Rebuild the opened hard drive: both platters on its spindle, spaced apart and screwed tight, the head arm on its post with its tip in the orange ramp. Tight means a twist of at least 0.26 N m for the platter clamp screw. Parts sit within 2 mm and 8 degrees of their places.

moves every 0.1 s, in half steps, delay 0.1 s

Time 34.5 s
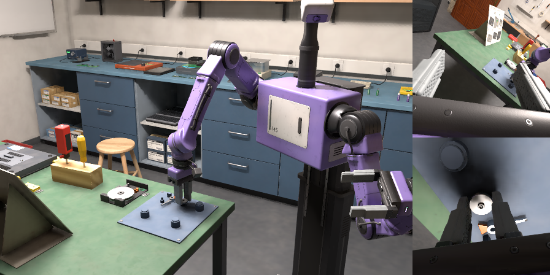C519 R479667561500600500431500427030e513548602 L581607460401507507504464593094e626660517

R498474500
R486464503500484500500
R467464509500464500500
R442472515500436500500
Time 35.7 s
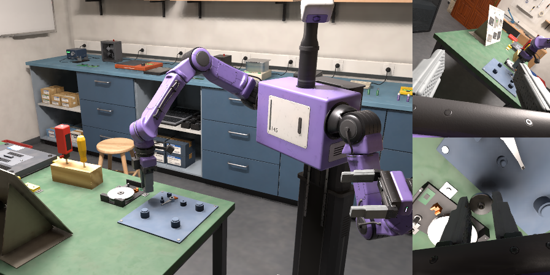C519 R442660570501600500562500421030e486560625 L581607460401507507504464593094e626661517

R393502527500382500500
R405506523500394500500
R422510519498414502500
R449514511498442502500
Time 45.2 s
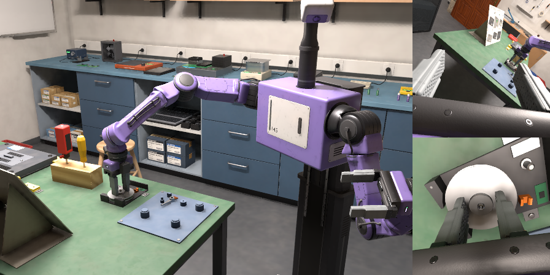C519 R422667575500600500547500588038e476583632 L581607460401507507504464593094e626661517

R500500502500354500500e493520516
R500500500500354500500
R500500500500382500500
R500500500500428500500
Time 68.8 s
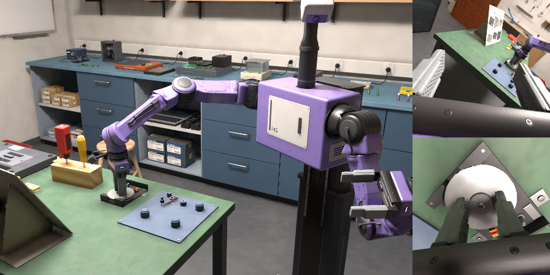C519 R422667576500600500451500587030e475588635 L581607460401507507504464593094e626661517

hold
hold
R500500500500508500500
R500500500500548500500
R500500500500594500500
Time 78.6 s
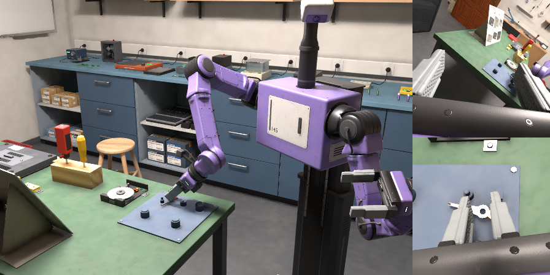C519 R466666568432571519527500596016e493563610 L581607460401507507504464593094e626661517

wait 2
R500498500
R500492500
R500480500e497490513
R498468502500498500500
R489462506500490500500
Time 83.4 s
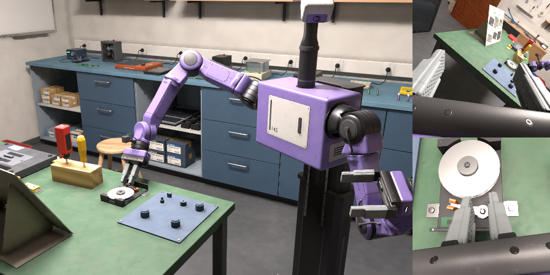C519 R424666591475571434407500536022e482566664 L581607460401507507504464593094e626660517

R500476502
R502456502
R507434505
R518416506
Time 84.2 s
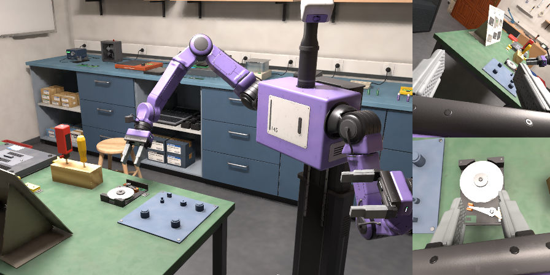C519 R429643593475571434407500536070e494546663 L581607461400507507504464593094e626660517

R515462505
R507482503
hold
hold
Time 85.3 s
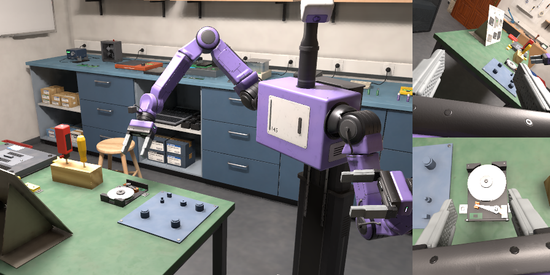C519 R431638594475571434407500536070e498542661 L581607460401507507504464593094e626660517

done
